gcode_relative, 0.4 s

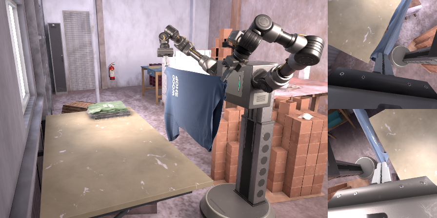R 467 -294 1281, 15 56 -82, 97 -26 0, 2. L 466 367 1280, 15 -56 -82, -97 -26 0, 3. Base. Camera 1190 1342 1467, -38 -88 -27, -92 40 0

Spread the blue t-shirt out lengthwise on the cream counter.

T1 G91 G1 X0.0 Y0.0 Z0.0 A0.0 B0.0 C0.0 S0.0
T2 G91 G1 X0.0 Y0.0 Z0.0 A0.0 B0.0 C0.0 S0.0
M100 (base) -0.3 0.0 0.0
